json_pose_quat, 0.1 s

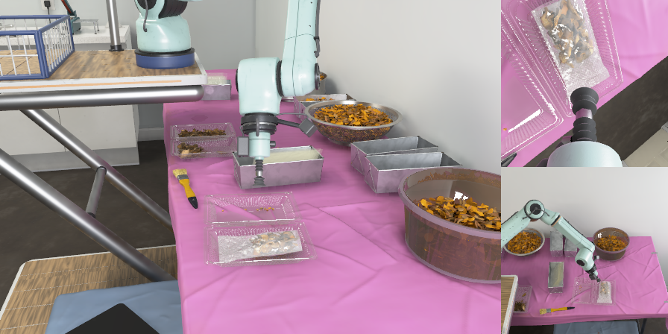R 407 -689 117, -9 -45 -89, -17 -87 46, 40. Camera 246 -1413 479, 18 90 -40, 98 -20 0
{"arm": {"position": [0.407, -0.689, 0.117], "rotation": [0.234, 0.967, -0.093, -0.026], "gripper": 0.040}}

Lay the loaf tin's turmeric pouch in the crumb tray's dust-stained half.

{"arm": {"position": [0.414, -0.675, 0.137], "rotation": [0.294, 0.949, -0.092, -0.064]}}
